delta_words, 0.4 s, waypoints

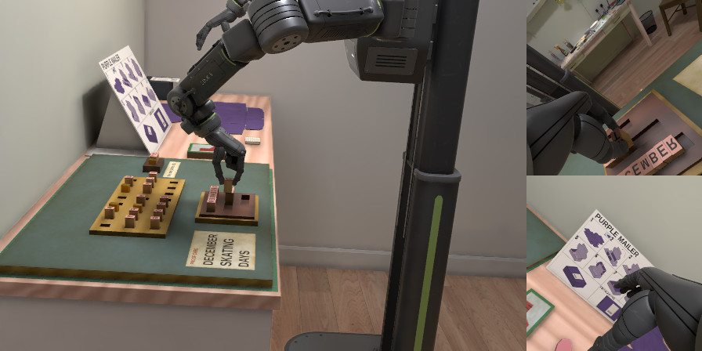R -126 243 2006, 0 100 0, -100 0 0, 81, tips 13 -10 103, 18 89 104, 3 90 105, -11 90 102, -24 88 86. L -49 454 1398, -1 100 1, -100 -1 -1, 6, tips 13 -26 104, 13 -51 105, 5 -38 53, -8 -36 47, -18 -35 43. Base. Camera 1343, 2 30 95, 100 -6 0

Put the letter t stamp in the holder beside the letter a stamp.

R right 0 L down 22 tipaway 0 close 6t501487496i502512496m500500500r500501501l500500500 B500500500
